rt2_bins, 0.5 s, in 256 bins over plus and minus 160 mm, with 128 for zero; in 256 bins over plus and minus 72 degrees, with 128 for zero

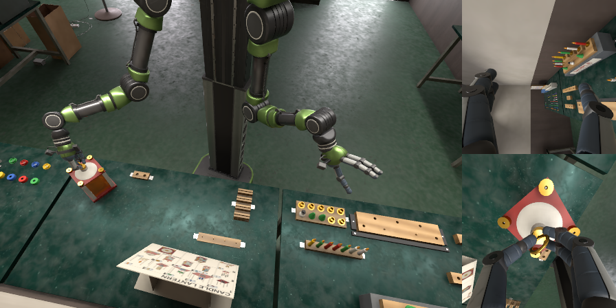R 563 -452 229, 0 0 -100, -77 -64 0, 9, tips 0 -12 142, 12 14 146, -12 14 145. L 340 663 513, 49 86 -14, -8 -12 -99, 126, tips 0 75 145, 12 -74 147, -12 -74 147. Base. Camera 852 406 1176, -54 -21 -81, -39 92 3

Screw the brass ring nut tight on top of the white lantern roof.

0 123 138 128 128 127 155 254 128 128 128 128 128 128 128 128 128 128 128 128 128 128 128 0 128 128 128 128 128 128 128 128 128 128 128 128
